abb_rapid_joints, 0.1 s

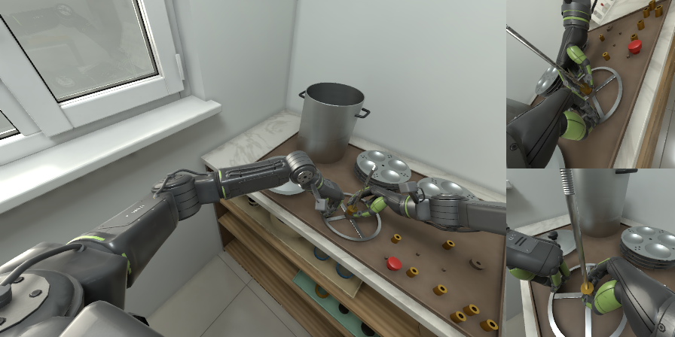R joints 100 25 -146 74 -148 -20 -55, 580 -95 905, -22 58 -79, 95 29 -5, 20, tips 14 31 124, 23 66 125, 6 65 125, -10 40 63, -21 39 57. L joints 60 19 -68 79 61 -57 -3, 547 -14 889, 1 0 -100, -57 83 -1, 0, tips 13 -44 122, 24 -46 122, 6 -53 124, -10 -43 56, -22 -42 51. Torso joints 464. Base. Camera 100 32 1438, 67 29 -68, 40 -92 0
T_ROB_R: MoveAbsJ [99.9,25.4,-146.2,74.2,-148.1,-19.7,-55.0], vmax, fine, tool0;
T_ROB_R: g_MoveTo 20.0;
T_ROB_R: Set_thumb [14.4,30.6,124.0];
T_ROB_R: Set_index [23.3,65.7,125.3];
T_ROB_R: Set_middle [6.3,65.4,125.3];
T_ROB_R: Set_ring [-9.6,40.3,63.0];
T_ROB_R: Set_little [-20.9,39.2,56.6];
T_ROB_L: MoveAbsJ [59.5,19.3,-68.1,79.4,61.0,-56.7,-2.7], vmax, fine, tool0;
T_ROB_L: g_MoveTo 0.0;
T_ROB_L: Set_thumb [13.1,-44.3,122.0];
T_ROB_L: Set_index [23.6,-45.8,122.2];
T_ROB_L: Set_middle [5.5,-52.6,124.5];
T_ROB_L: Set_ring [-10.1,-43.3,55.8];
T_ROB_L: Set_little [-22.1,-41.8,50.6];
Set_torso [463.8];
Set_base [0.0,0.0,0.0];

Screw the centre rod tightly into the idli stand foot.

T_ROB_R: MoveAbsJ [98.5,30.6,-139.2,82.4,-144.3,-4.7,-57.1], vmax, fine, tool0;
T_ROB_R: g_MoveTo 5.3;
T_ROB_R: Set_thumb [19.9,66.7,106.5];
T_ROB_R: Set_index [21.1,45.8,118.3];
T_ROB_R: Set_middle [5.2,45.4,116.3];
T_ROB_R: Set_ring [-9.7,40.3,60.8];
T_ROB_R: Set_little [-20.3,40.2,54.4];
T_ROB_L: MoveAbsJ [59.3,19.2,-68.3,79.1,60.7,-56.5,-2.7], vmax, fine, tool0;
T_ROB_L: Set_thumb [20.1,-73.2,105.0];
T_ROB_L: Set_index [19.9,-37.1,117.1];
T_ROB_L: Set_middle [4.3,-36.9,114.7];
T_ROB_L: Set_ring [-10.3,-43.5,55.7];
T_ROB_L: Set_little [-21.7,-41.8,50.5];
Set_base [-0.2,0.0,0.0];
